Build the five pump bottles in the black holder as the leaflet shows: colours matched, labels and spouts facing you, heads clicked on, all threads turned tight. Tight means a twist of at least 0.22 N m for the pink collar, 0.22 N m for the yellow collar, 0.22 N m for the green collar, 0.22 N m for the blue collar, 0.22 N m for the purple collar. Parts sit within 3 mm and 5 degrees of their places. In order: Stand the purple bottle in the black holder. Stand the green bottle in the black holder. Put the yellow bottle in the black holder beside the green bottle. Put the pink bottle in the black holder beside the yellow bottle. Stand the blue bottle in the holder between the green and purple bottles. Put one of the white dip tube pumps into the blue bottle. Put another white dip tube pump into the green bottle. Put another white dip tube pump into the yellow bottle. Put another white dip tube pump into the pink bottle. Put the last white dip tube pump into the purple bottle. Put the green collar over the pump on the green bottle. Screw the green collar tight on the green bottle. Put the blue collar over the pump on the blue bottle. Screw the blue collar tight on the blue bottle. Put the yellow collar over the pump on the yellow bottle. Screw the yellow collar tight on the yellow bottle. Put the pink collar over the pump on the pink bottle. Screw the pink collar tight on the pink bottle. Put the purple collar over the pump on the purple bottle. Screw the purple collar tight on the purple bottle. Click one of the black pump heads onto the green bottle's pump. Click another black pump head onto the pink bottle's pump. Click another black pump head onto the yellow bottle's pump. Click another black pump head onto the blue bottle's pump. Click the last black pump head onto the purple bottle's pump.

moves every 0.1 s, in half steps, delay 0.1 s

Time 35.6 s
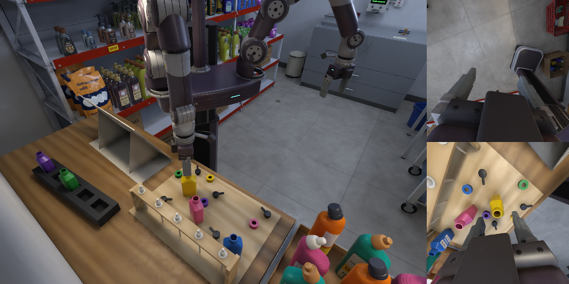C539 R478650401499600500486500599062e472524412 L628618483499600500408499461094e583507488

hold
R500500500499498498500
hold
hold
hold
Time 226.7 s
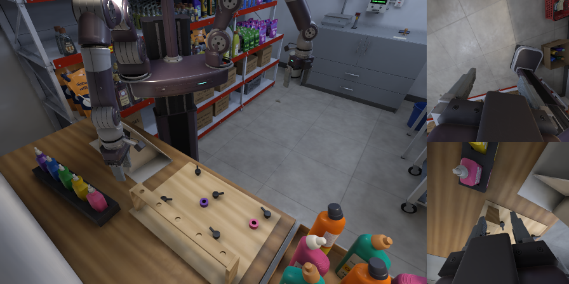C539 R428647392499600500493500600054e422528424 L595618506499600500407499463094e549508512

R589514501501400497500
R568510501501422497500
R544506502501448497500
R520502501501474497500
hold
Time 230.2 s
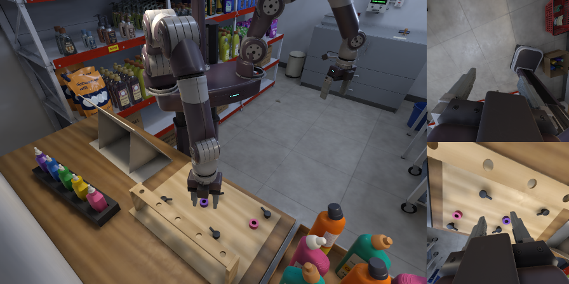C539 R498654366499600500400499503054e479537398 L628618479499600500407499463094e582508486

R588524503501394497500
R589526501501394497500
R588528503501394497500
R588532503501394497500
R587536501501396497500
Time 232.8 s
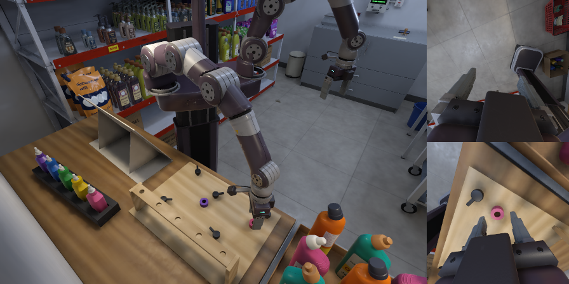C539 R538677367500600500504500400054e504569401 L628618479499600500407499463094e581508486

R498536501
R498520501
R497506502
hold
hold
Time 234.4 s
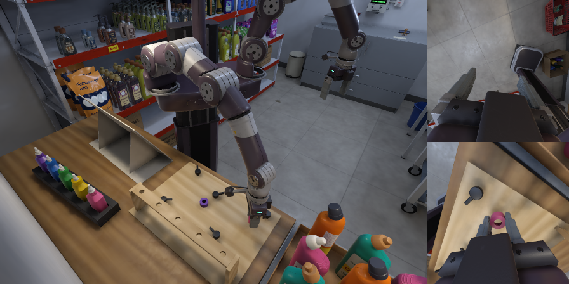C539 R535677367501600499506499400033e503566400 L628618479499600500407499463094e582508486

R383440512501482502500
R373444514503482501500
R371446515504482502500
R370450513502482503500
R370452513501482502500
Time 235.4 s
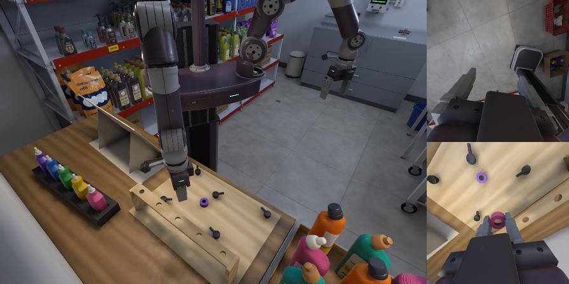C539 R472650372502600499537499407033e464529400 L628618479499600500407499463094e582508486

R366464514501482504500
R366466514501482502500
R367468515501482502500
R366470514501482502500
R366472514501482502500
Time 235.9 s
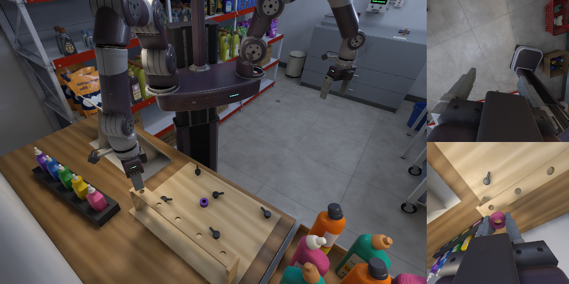C539 R438641375502600499552499414033e442521406 L627618479499600500407499463094e582508486

R366474514499482503500
R368480514501484504500
R386492512502486503500
R411508510501488502500
R447524506499492503500
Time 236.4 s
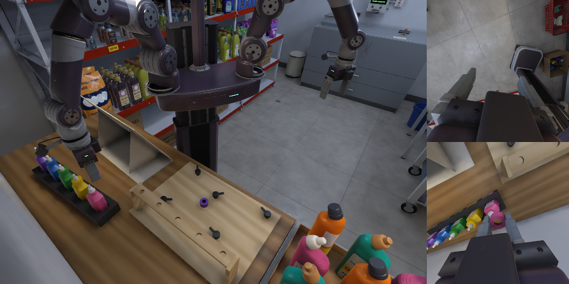C539 R405636378501600500564499423033e423521411 L627618479499600500407499463094e582508486

R476532504
R494522502
R498508501
hold
hold
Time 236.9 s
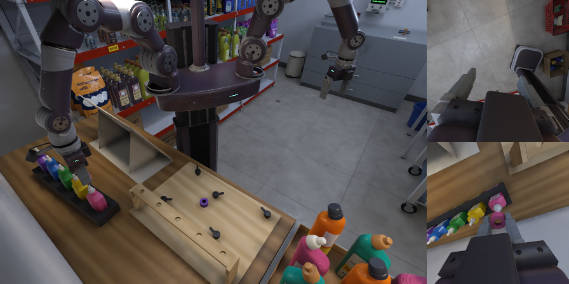C539 R398641378500600500567500425033e418525410 L627618479499600500407499463094e582508486

hold
hold
R501500502
R503500501
hold
hold
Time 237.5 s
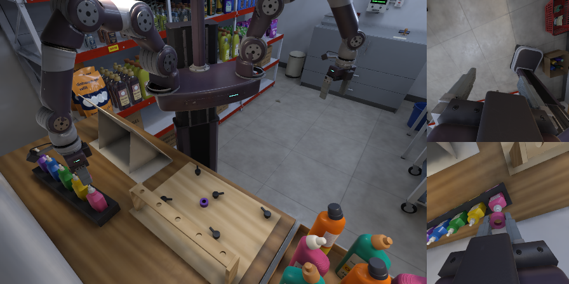C539 R398641378500600500566500425033e418525410 L627618479499600500407499463094e582508486

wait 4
R498516501
R496534501
R496552501
R497558499
R498548501
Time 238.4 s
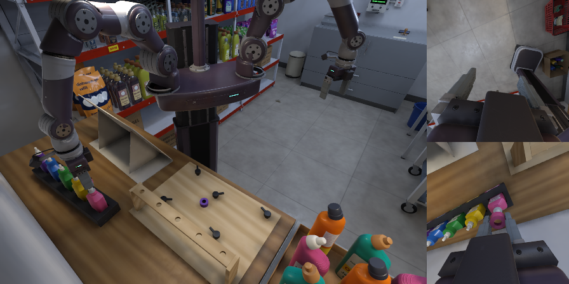C539 R398648378500600500566500425033e416530407 L627618479499600500407499463094e582508486

R499530503
R499518503
R501512502500506500500
R501510502500544500500
R499508503500588500500
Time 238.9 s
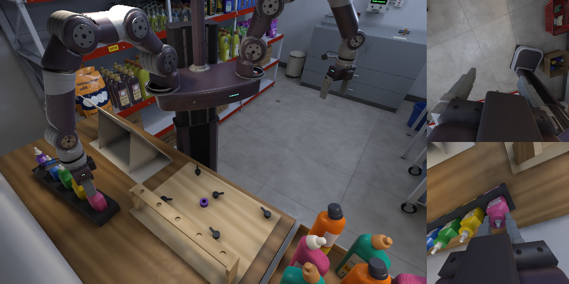C539 R397656378500600500565500424033e414537405 L627618479499600500407499463094e582508486

R498508501500610500500
R498504501500612500500
R502502503500612500500
R502502503500614500500
R501502502502614499500
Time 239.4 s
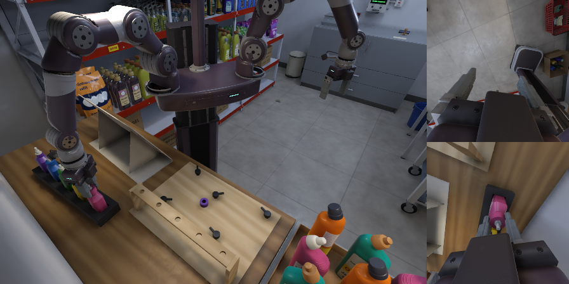C539 R397657378500600499479499402033e414537405 L627618479499600500407499463094e582508486

R501502502502612499500
R501502502500612500500
R500502500500612500500
R502502499500614500500
R502502499500614500500
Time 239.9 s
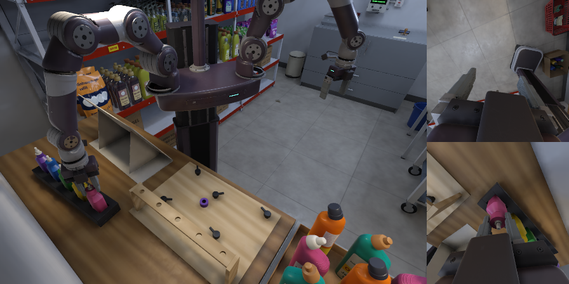C539 R398657379500600500405500468032e414537405 L627618479499600500407499463094e582508486

R500502500498612501500
R500504500498612501500
R499504498500612500500
R499504498500614500500
R499504498500614500500
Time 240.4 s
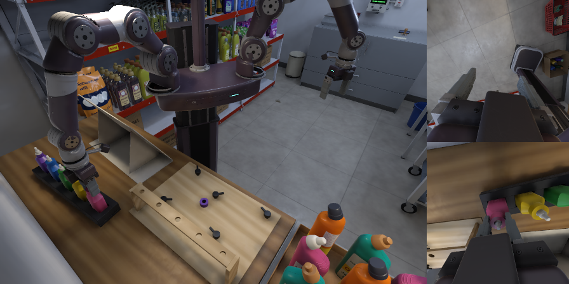C539 R398657378500600500424500565032e415537404 L627618479499600500407499463094e582508486

R499504498500612500500
R499504498501612502500
R497504499501612502500
R497504499501614502500
R497504499500614500500
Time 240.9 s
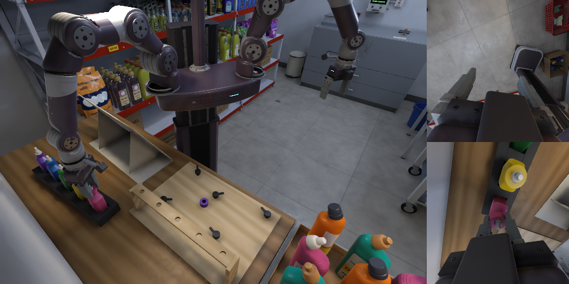C539 R398657378500600501517499599032e415537404 L627618479499600500407499463094e582508486

R497504499501612502500
R498502501501612502500
R498502501499612503500
R498502501498614501500
R498502501500614500500
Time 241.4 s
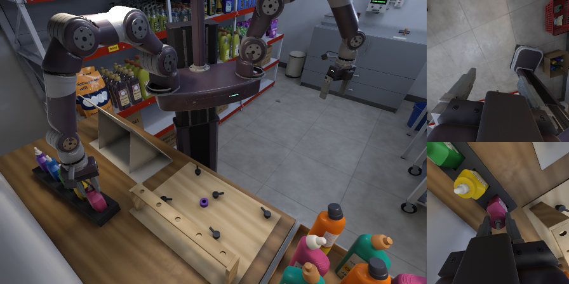C539 R398657378500600500593500536032e415538404 L627618479499600500407499463094e582508486

R498502501500604500500
R498502501500566500500
R500502500500526500500
hold
hold
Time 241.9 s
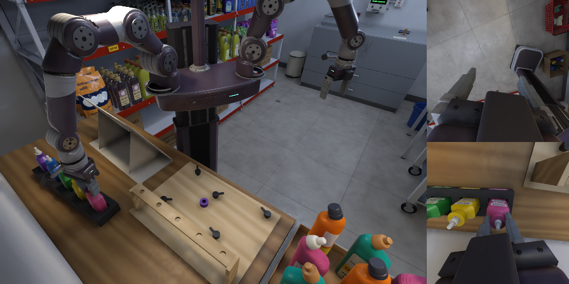C539 R398657378500600500594500466032e414538404 L627618479499600500407499463094e582508486

R500500500499454498513
R501500502499408498500
R501498502500388500500
R499496503500386500500
R499496503499386498500
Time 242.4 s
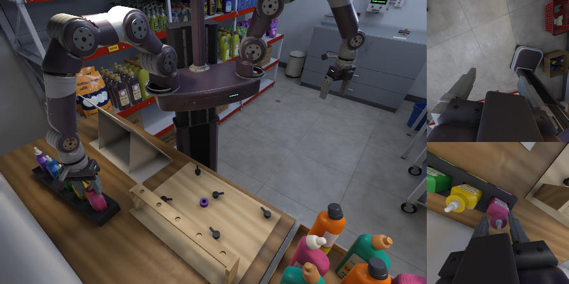C539 R398657378500600500598500518045e415538404 L627618479499600500407499463094e582508486

R501498502499388498500
R501498502500388500500
R499498503500388500500
R498498501500388500500
R500498500499388498500
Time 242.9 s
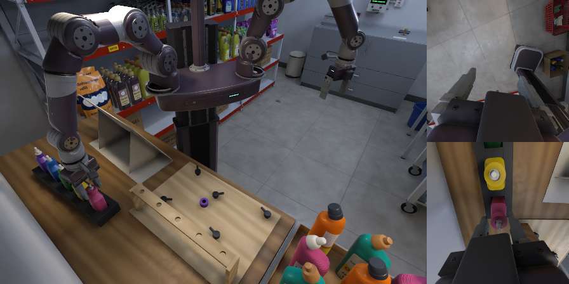C539 R398657378500600500534500594045e415537404 L627618479499600500407499463094e582508486

R501500502499388498500
R499500503500388500500
R498498501500388500500
R500498500500388500500
R501500502500388500500
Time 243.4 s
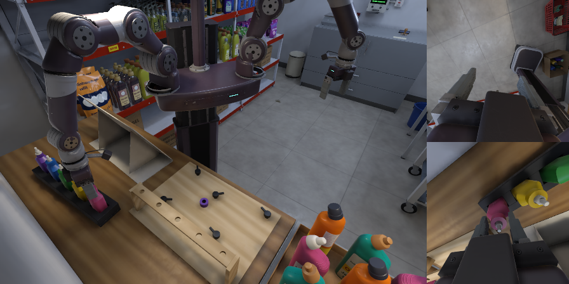C539 R398657378500600500437500578045e415537404 L627618479499600500407499463094e582508486

R501500502500388500500
R498498501500388500500
R498498501500388500500
R501498502500388500500
R501498502500386500500
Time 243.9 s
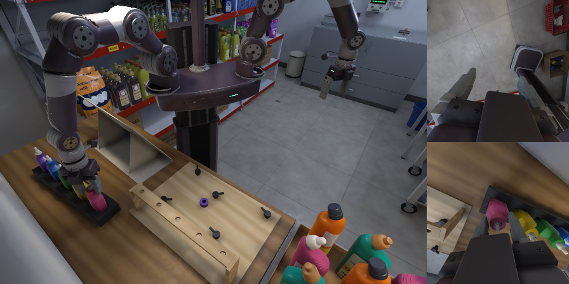C539 R398657378500600500401500486045e414537404 L627618479499600500407499463094e582508486

R499498503500386500500
R498500501500388500500
R500500500500388500500
R500498500500388500500
R501498502499388498500
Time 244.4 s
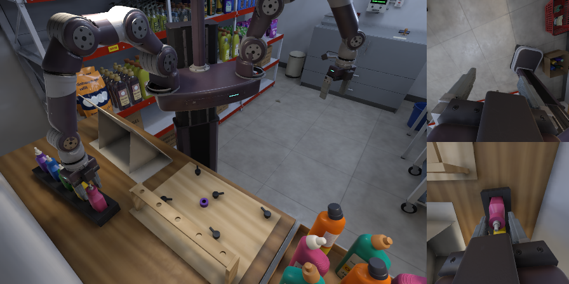C539 R398657378500600500462500407045e414537404 L627618479499600500407499463094e582508486

R499498503499388498500
R499498503500388500500
R498498501500396500500
R500500500500434500500
hold
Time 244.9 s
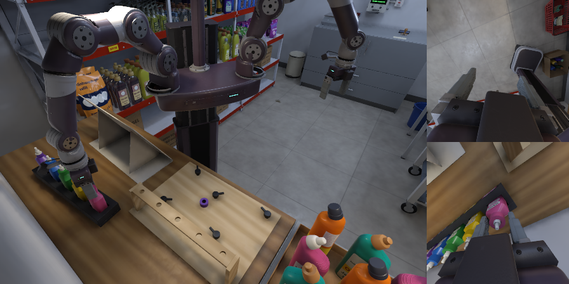C539 R398657378500600501559500419045e414537404 L627618479499600500407499463094e582508486

R501498502497496499500
hold
R499498503500500500500
hold
hold
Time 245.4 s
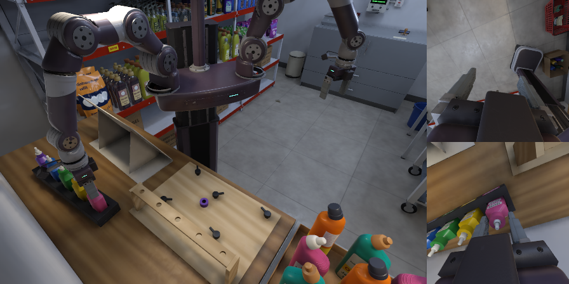C539 R398657378500600500567500426045e414537404 L627618479499600500407499463094e582508486

R500500500500546500480
R500500500500592500500
R498498501500612500500
R499500503500614500500
R501500502501614502500
